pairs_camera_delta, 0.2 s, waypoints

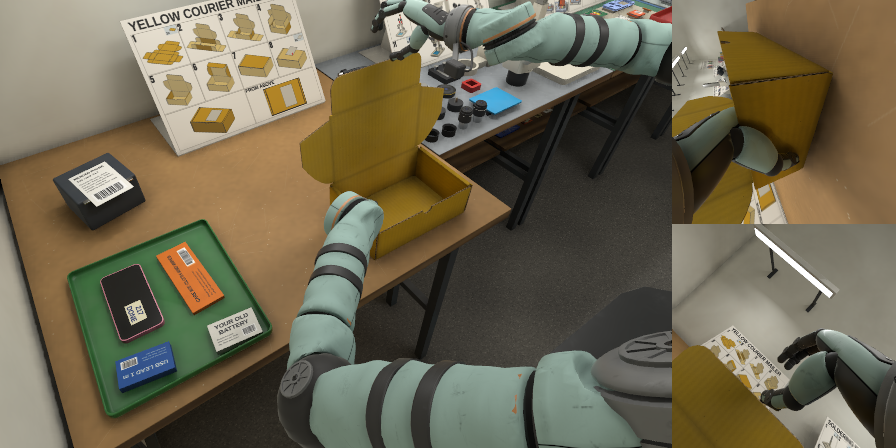R 84 -305 744, -57 20 80, -54 -83 -18, 40, tips 12 13 104, 18 66 105, 4 66 105. L 22 -9 868, -48 12 87, -77 40 -49, 5, tips 12 -31 104, 18 -48 105, 4 -49 105. Base. Camera 647, 0 -69 -72

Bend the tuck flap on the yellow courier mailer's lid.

R: position x=+4 y=+5 z=+10 rotation rx=-0.8 ry=+4.9 rz=-2.0 grip=+1 thumb thumb_x=+0 thumb_y=+0 thumb_z=+0 index index_x=+0 index_y=+0 index_z=+0 middle middle_x=+0 middle_y=+0 middle_z=+0 | L: position x=-1 y=+4 z=+4 rotation rx=+0.7 ry=-0.7 rz=+0.4 grip=-5 thumb thumb_x=+2 thumb_y=-9 thumb_z=-3 index index_x=+0 index_y=+5 index_z=-2 middle middle_x=+0 middle_y=+1 middle_z=-1 | base forward=+0 left=+0 turn_left=+0.0
